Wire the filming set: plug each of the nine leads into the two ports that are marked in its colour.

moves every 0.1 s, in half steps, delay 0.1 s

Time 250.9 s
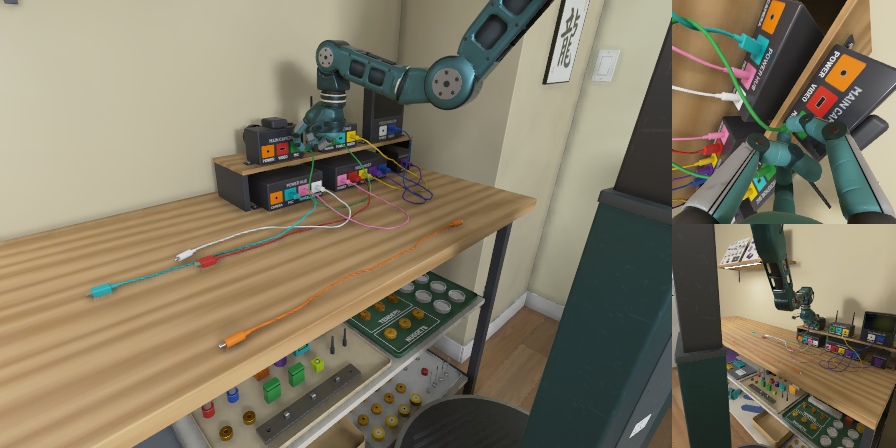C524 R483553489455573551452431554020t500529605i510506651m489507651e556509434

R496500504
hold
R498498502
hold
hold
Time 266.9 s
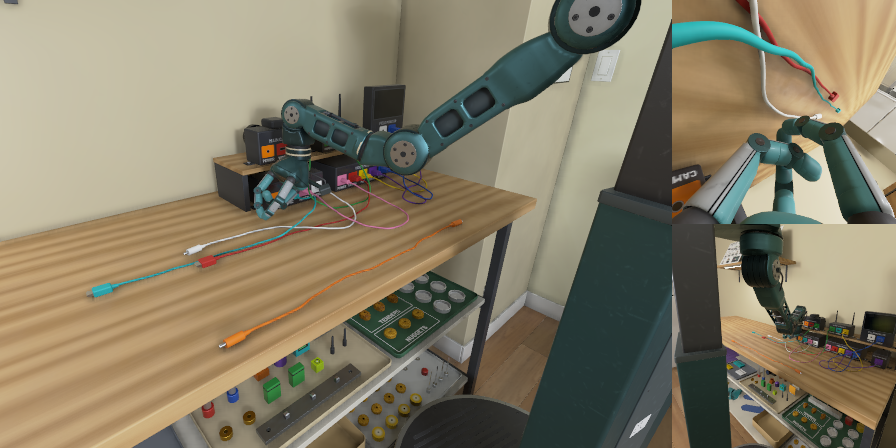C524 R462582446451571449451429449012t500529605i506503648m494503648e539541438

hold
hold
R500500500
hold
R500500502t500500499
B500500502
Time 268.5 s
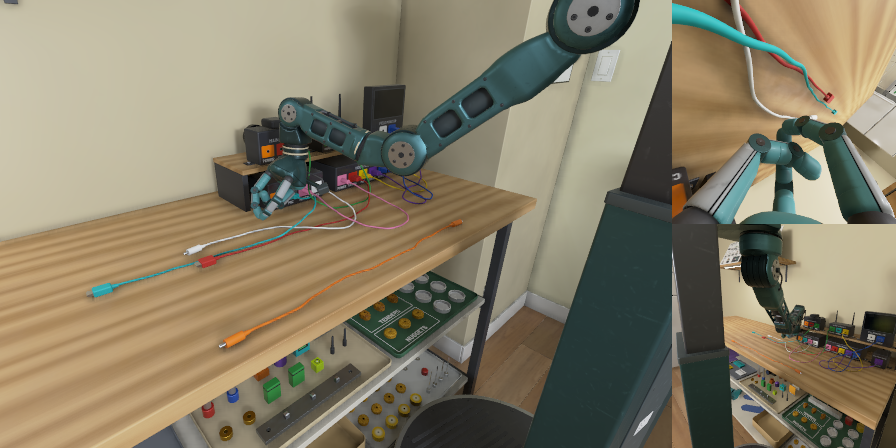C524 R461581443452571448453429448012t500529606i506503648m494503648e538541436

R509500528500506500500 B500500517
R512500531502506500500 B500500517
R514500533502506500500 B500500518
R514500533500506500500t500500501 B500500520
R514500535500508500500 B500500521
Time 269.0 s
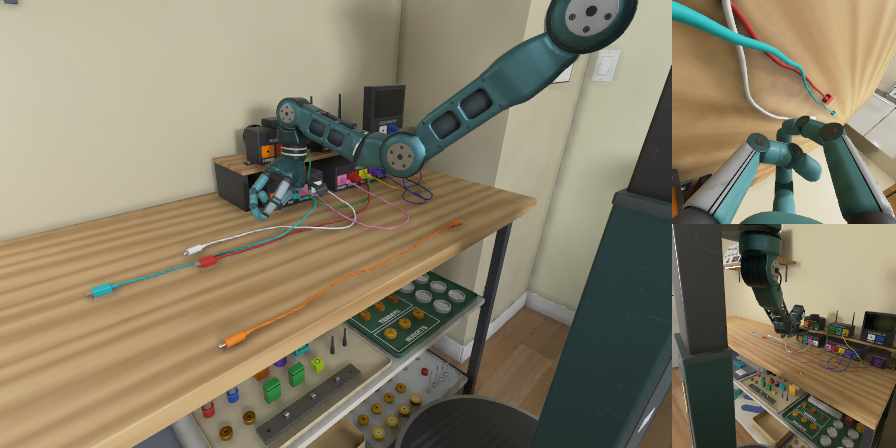C524 R460581442453571448453429447012t500529605i506503648m494503648e537542435

R516500537500508500500 B500500521
R516502541500508500500 B500500522
R516500541500508500500 B500500523
R516500543500508500500t500500499 B500500524
R516500543500510500500 B500500524
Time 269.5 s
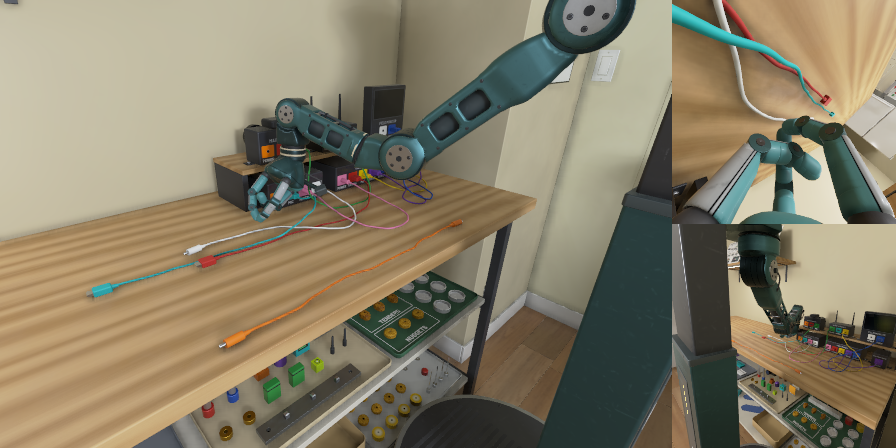C524 R460581441453571447454429446012t500529606i506503648m494503648e536543434

R519500547500510500500 B500500524
R519500547500510498500 B500500524
R519500549500510498500 B500500525
R519498549500510500500t500500501 B500500526
R519498547500510502500 B500500526
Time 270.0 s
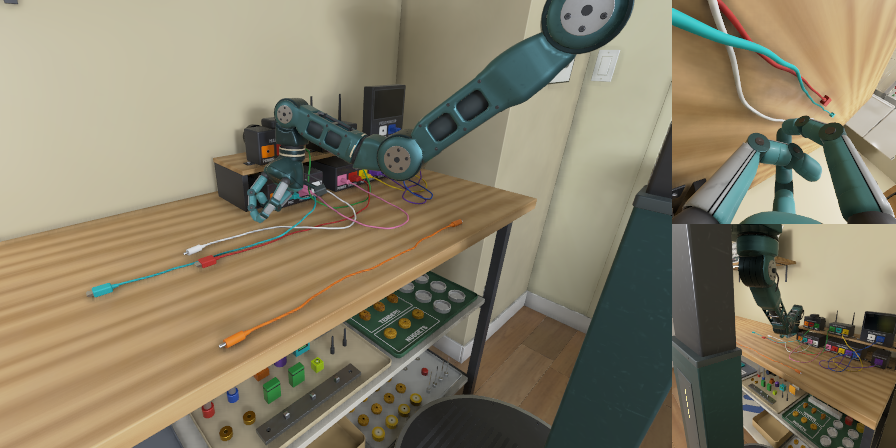C524 R459581440454571447453430447012t500529605i506503648m494503648e536543433

R519500549500510500500 B500500525
R519502551500510500500 B500500525
R519500551500510500500 B500500525
R521500549500510500500t500500499 B500500525
R521500549500510500500 B500500525
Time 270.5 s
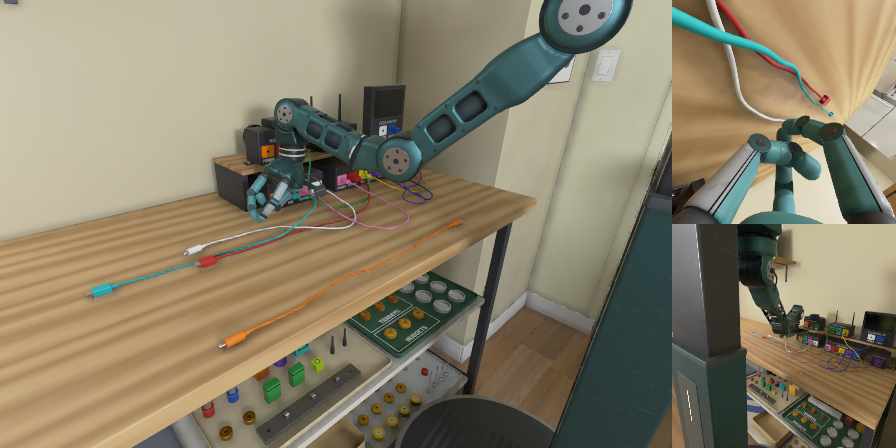C524 R459581440453571447454429447012t500529606i506503648m494503648e535544433

R519500549500510500500t500500499 B500500525
R519500547502510500500 B500500524
R519500549502510500500t500500501 B500500523
R519500549500510500500 B500500522
R519500547500508500500 B500500522
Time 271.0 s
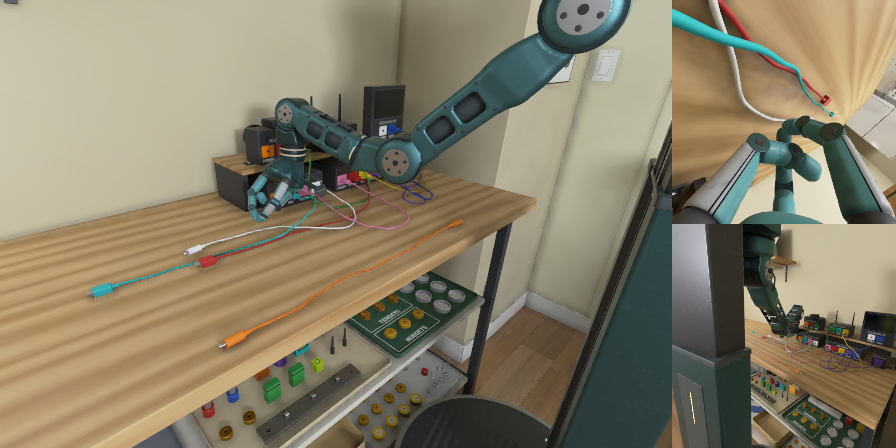C524 R460581440453571447454429446012t500529606i506503648m494503648e535544432

R516500545500508500500 B500500522
R516500541500508500500 B500500521
R516500541500508500500 B500500520
R516500541500510498500t500500499 B500500519
R516500539500510498500 B500500517
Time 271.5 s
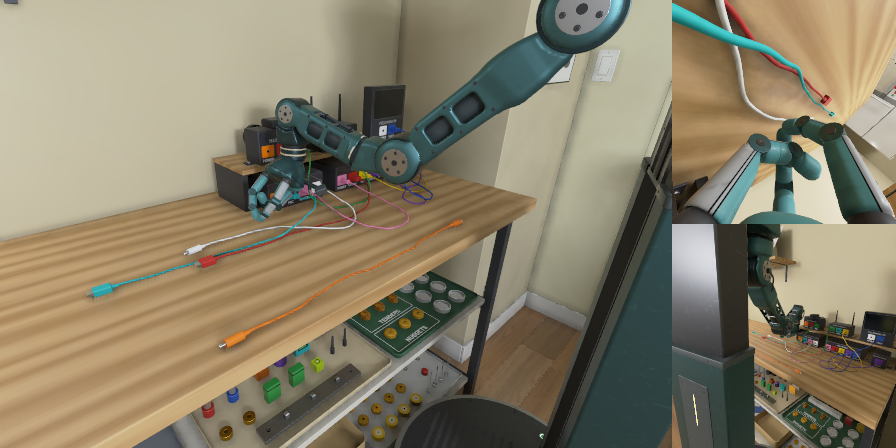C524 R460581441453571447454429447012t500529606i506503648m494503648e535544431

R514500537500508500500 B500500516
R514500535500506500500 B500500515
R514500533500506500500 B500500515
R512500531500506500500t500500501 B500500513
R511500527500506500500 B500500512
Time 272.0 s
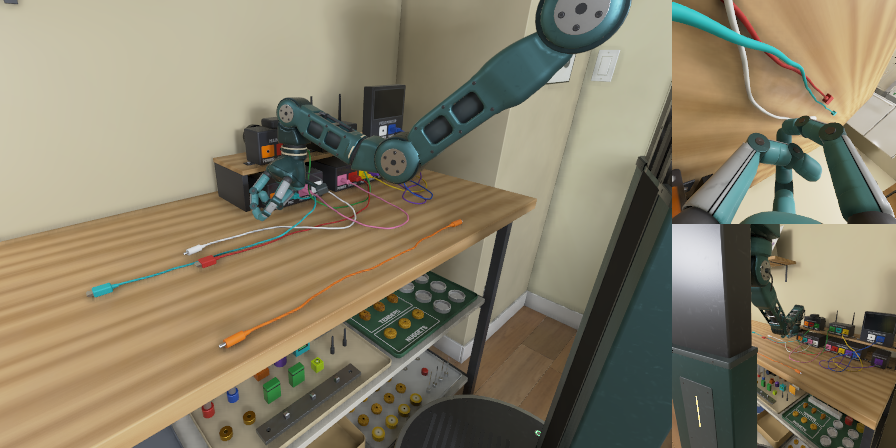C524 R460581442453571447453429447012t500529605i506503648m494503648e534544432

R509500526500506500500 B500500510
R509500524 B500500509
R509500522500504500500 B500500508
R507500518500504500500t500500499 B500500507
R507500516500504500500 B500500505
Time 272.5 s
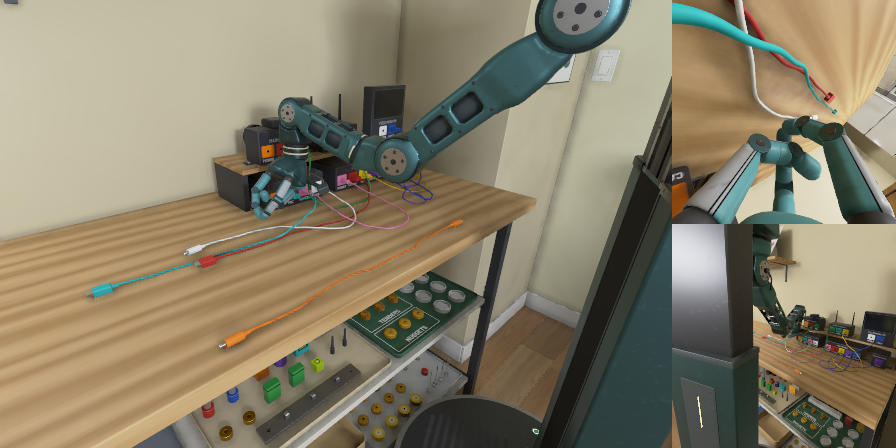C524 R461581444452571448452429448012t500529606i506503648m494503648e535544432

R505500514t500500499 B500500503
R505500512502502500500 B500500502
R502500508t500500501
R502500506500502500500
R502500506
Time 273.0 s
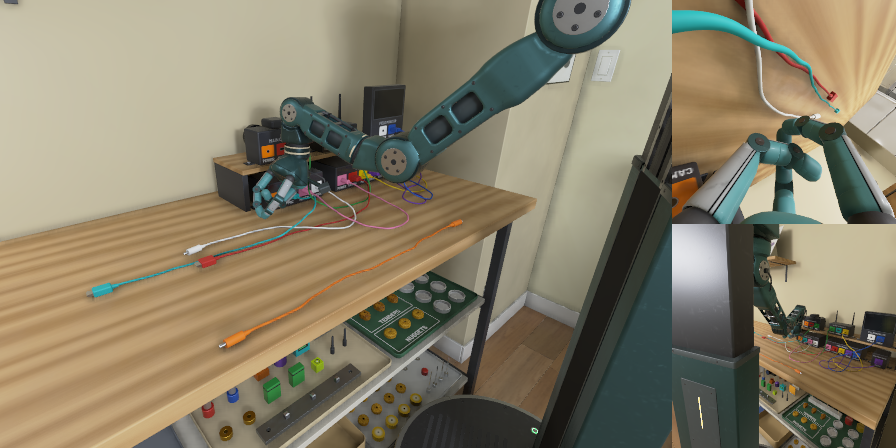C524 R461581445452571449452430448012t500529606i506503648m494503648e535544432

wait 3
Rt500500499
hold
hold
Ri512507505m489506504
hold
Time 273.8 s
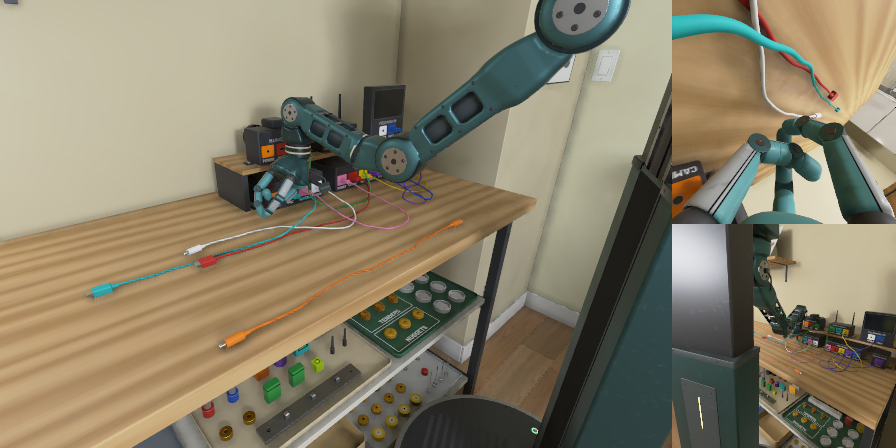C524 R462581446452571449451429448012t500529605i506503648m494503648e535544433

Rt500500501i510506504
hold
hold
hold
hold
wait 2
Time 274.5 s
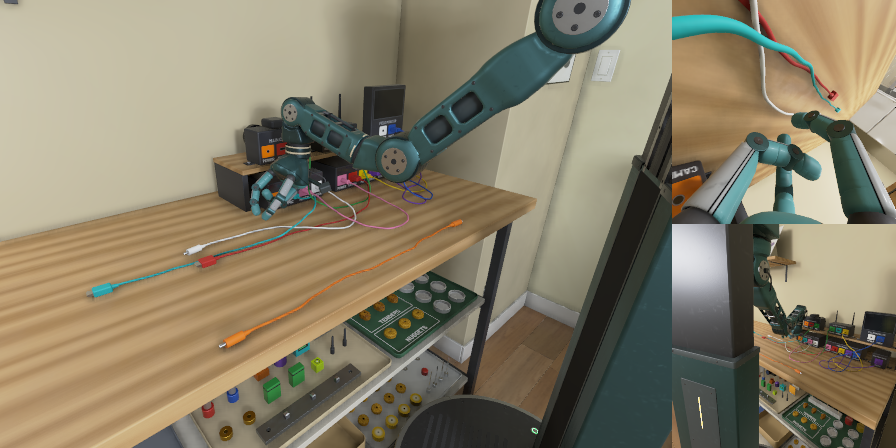C524 R462581446452571449451429448029t500529606i517510653m484509652e535544433

hold
hold
R480476495502500504500
R457454486502498506500
R430446462502496504500
R412454435500494502500
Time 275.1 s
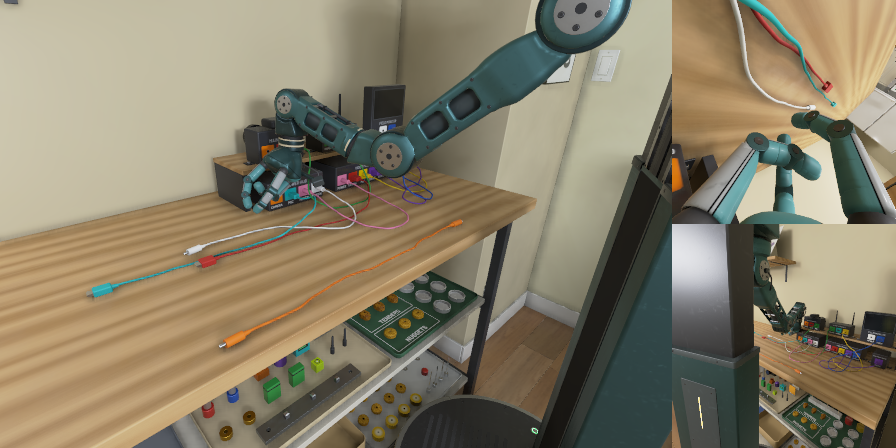C524 R456575444450570449454429447029t500529606i517510653m484509652e532541433

R411464419500494498500
R423476414498494496500
R442492425498496496500
R463504442498496498500
R482504467
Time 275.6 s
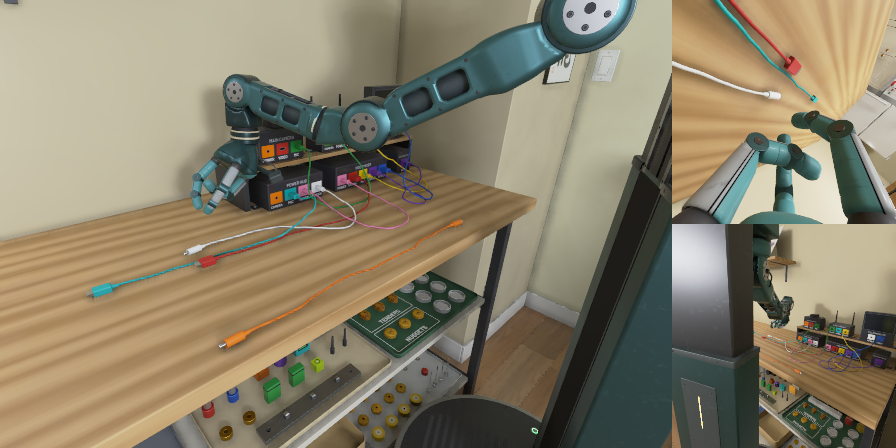C524 R436569424455571446455429446029t500529606i517510653m484510652e517527425

R493500490500500500500
R500500500
hold
hold
R500510500e500510500
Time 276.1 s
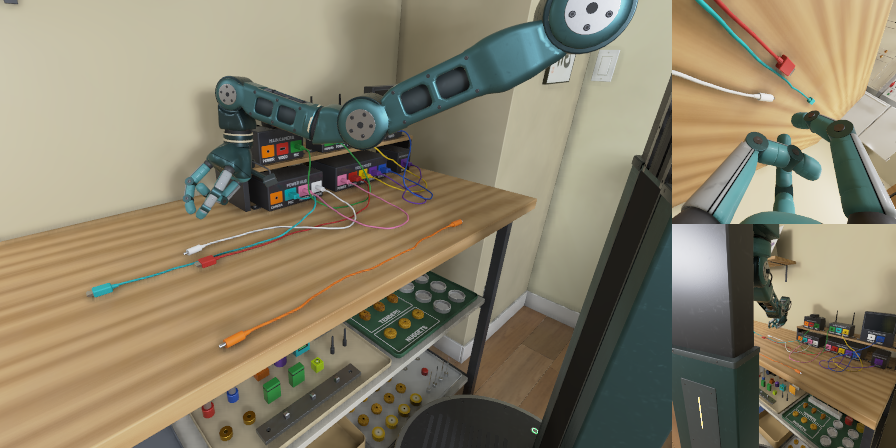C524 R435569421455571445455429445029t500529606i517510653m484510652e515525423

R500526502e500526500
R500542502e500540500
R500546502e500544500
R500542500e500542500
R500528500e498532500
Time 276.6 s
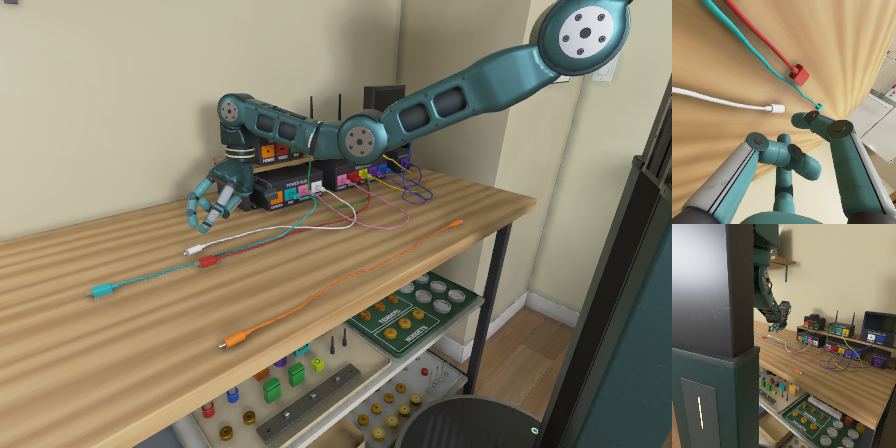C524 R435578421455571445455429445029t500529606i517510653m484510652e515532423

hold
hold
hold
hold
R498514498
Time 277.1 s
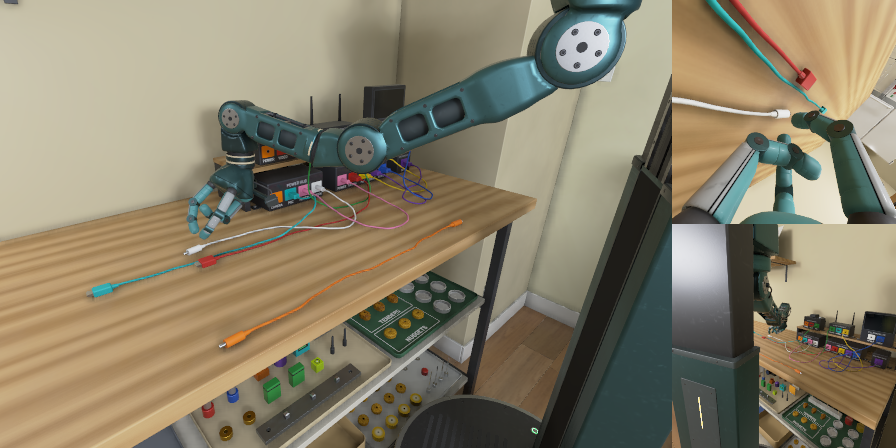C524 R435580421455571445455429445029t500529606i517510653m484510652e515536423

R494526496
R494532494
R496530496500498500500
R498524500
R498514502
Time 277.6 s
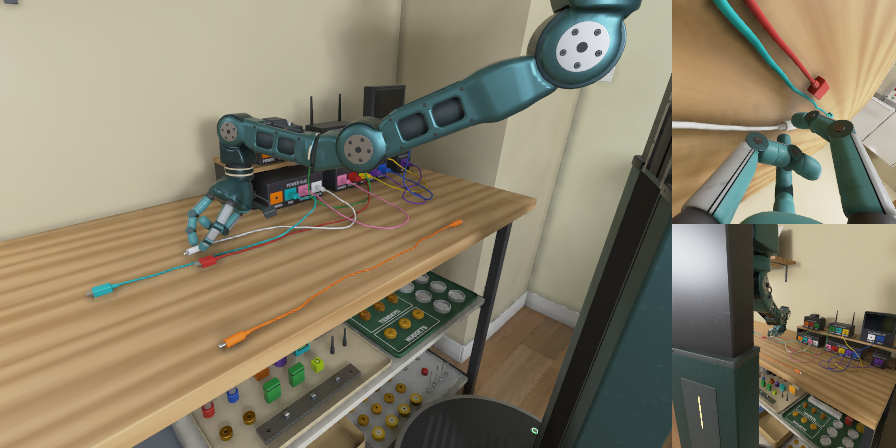C524 R434587420456571445455429445029t500529606i517510653m484510652e515536423

R500506500
hold
Rm499501501
R500502500i501501500
Ri494497500m509495500
Ri482490491m519489490
Rm519489489
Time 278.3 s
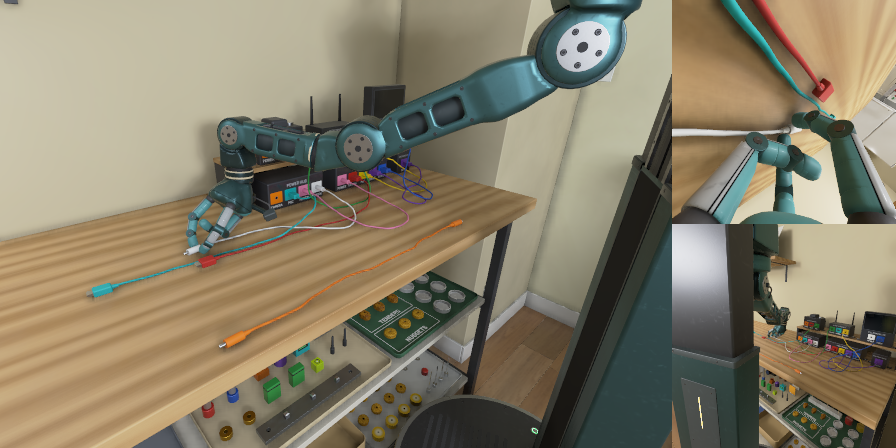C524 R434588420455571445456429445028t500529606i516509653m483510653e515535423

Rm514491489
Rm513492491
hold
Ri489494494m513492492
Rt500500499m512492492
Rm512492492
Rm512492492
hold
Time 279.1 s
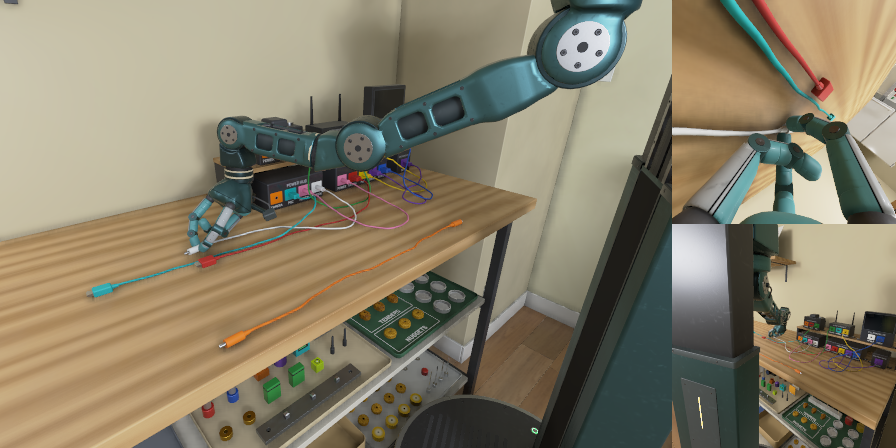C524 R434588420455570445456429445021t500529605i511506650m488507651e515535423

hold
R502502500
R502494500e500492498
R500480500e500478498
R500464500e500466500
R500454500e500460500
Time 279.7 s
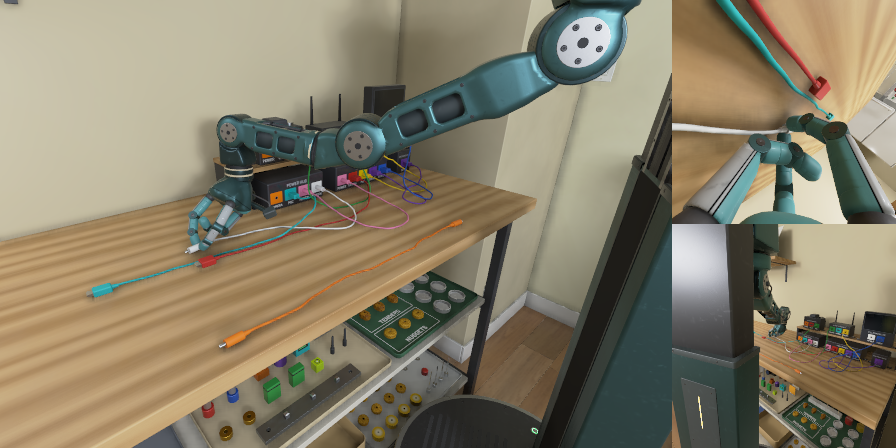C524 R434586420456571445455429445020t500529605i511506651m488507651e515533423

R500446500e500458500
R500452500e500460500
R500462500e500462500
R500464500e500462500
R500462500e500462500
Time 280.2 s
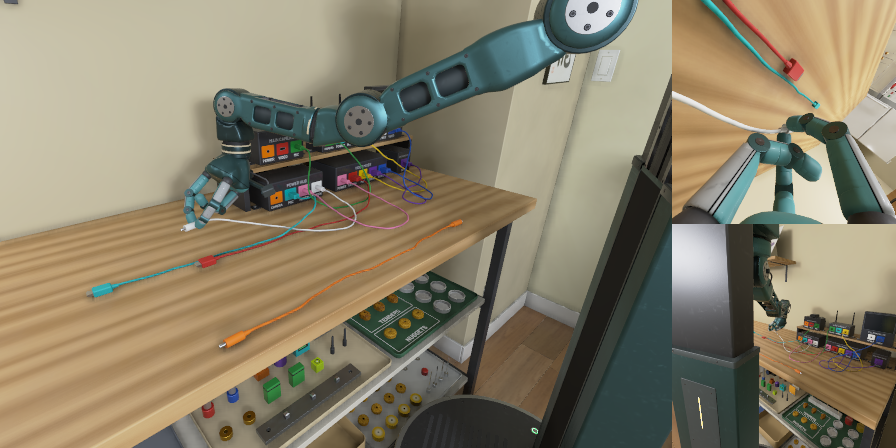C524 R434574420456571445455429445020t500529605i511506651m488507651e515523423

R500462500e500462500
R500462500e500462500
R500464500e500462500
R500460502e500462500
R500462502e500462500
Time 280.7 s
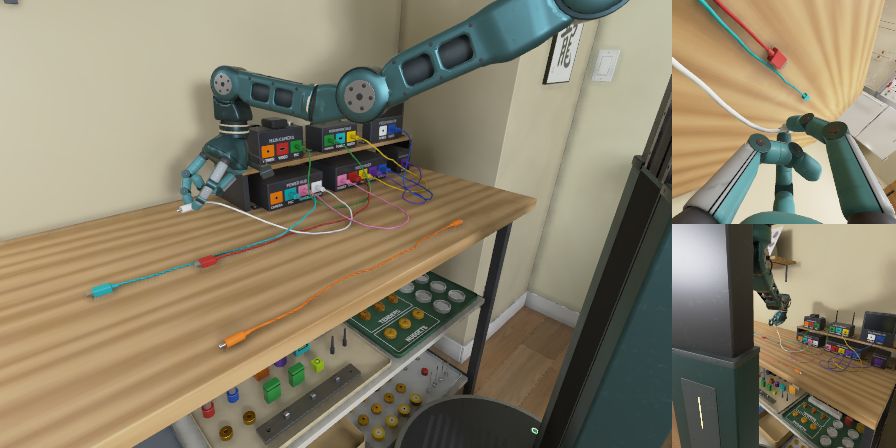C524 R434564420456571445455429445020t500529605i511506651m488507651e515513423

R500464500e500464500
R500466500e500464498
R500464500e500464498
R500462500e502464498
R500464500e502464498
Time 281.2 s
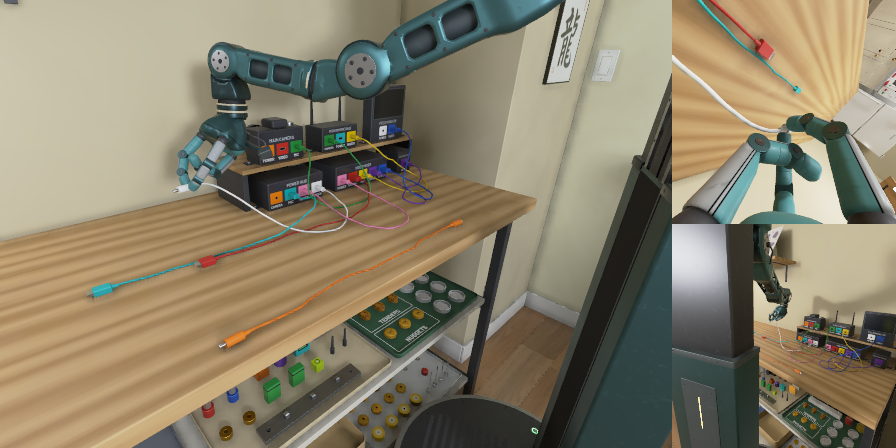C524 R434554420456571445455429445020t500529605i511506651m488507651e515503423

R502464500e500464498
R502464500e500462500
R500466500e500460500
R500474500e500460500
R500484500e500474498
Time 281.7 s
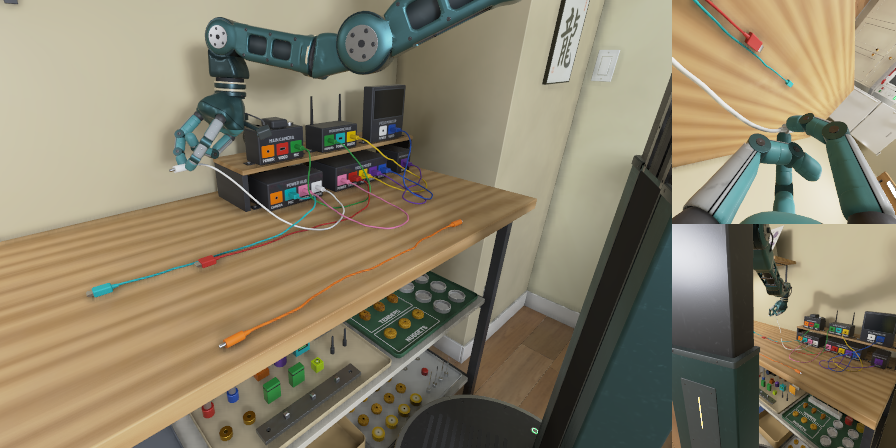C524 R434545420456571445455429445020t500529605i511506651m488507651e515493423

hold
hold
hold
hold
R519498511502510504500
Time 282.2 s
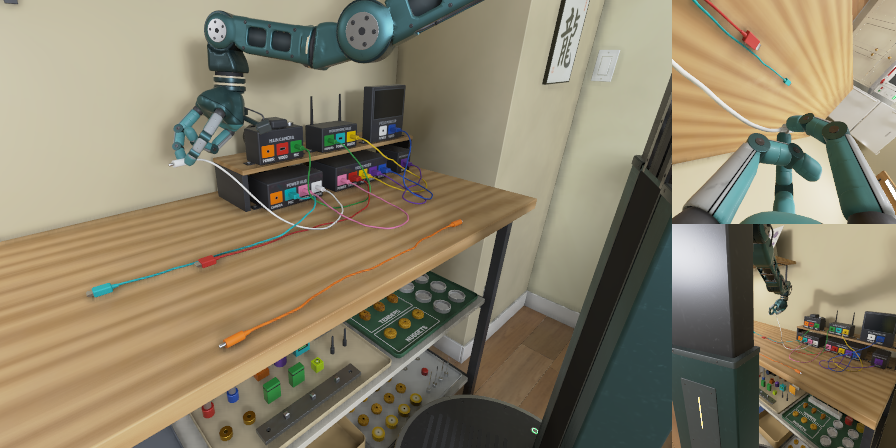C524 R434543420456571445455429445020t500529605i511506651m488507651e515490423

R537496524503518510500
R555492553503526512500
R563486587503532514500
R568486609503538514500
R568488614503538512500
